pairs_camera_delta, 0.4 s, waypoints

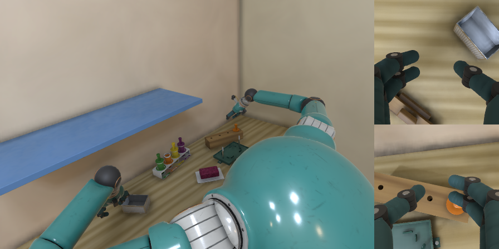R 278 -51 1287, -30 46 83, 79 -37 49, 29, tips 0 -23 146, 12 23 147, -12 23 147. L -280 309 759, -21 65 73, 78 -34 53, 43, tips 0 30 145, 12 -30 147, -12 -29 147. Base. Camera 745, -12 -88 -45

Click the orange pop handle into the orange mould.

R: position x=+42 y=+11 z=+24 rotation rx=+2.1 ry=+2.1 rz=+2.1 grip=+1 thumb thumb_x=+0 thumb_y=+0 thumb_z=+0 index index_x=+0 index_y=+0 index_z=+0 middle middle_x=+0 middle_y=-1 middle_z=-1 | L: position x=+0 y=+0 z=+0 rotation rx=-0.1 ry=+0.0 rz=+0.0 grip=+1 thumb thumb_x=+0 thumb_y=+0 thumb_z=+0 index index_x=+0 index_y=+0 index_z=+0 middle middle_x=+0 middle_y=+0 middle_z=+0
